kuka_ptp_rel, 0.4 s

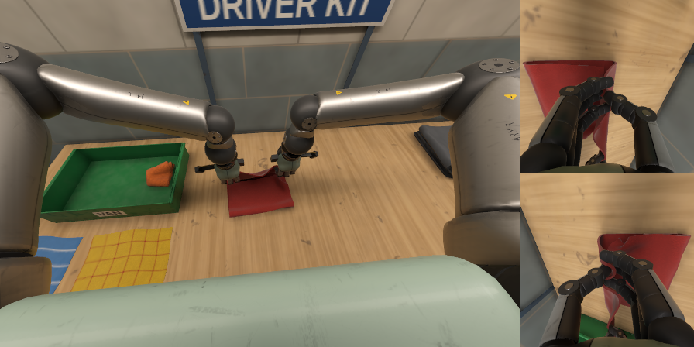R joints 98 34 -107 118 -71 -19 -13, 519 -126 116, 33 3 -94, -94 -8 -33, 0, tips 0 -3 142, 23 -1 144, 0 13 148, -23 0 144. L joints 104 19 -113 116 -72 -16 10, 505 72 117, 34 4 -94, 94 7 34, 0, tips 0 3 142, 23 0 143, 0 -11 147, -23 -1 143. Torso joints 737. Base. Head -5 55. Camera 127 -6 652, 57 -5 -82, -9 -100 0

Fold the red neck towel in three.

R: PTP_REL {A1 -0.09, A2 -0.21, A3 -5.23, A4 11.16, A5 0.39, A6 -12.22, A7 10.37}
R: SET_thumb({thumb_x 0.0, thumb_y 1.4, thumb_z -0.1})
R: SET_index({index_x 0.0, index_y -1.0, index_z -0.4})
R: SET_middle({middle_x 0.0, middle_y -1.1, middle_z 0.3})
R: SET_ring({ring_x 0.0, ring_y -1.0, ring_z 0.5})
L: PTP_REL {A1 2.62, A2 -7.90, A3 -6.59, A4 9.42, A5 0.15, A6 -8.45, A7 17.48}
L: SET_thumb({thumb_x 0.0, thumb_y -1.1, thumb_z 0.2})
L: SET_index({index_x 0.0, index_y 1.1, index_z 0.8})
L: SET_middle({middle_x 0.0, middle_y 1.1, middle_z 0.3})
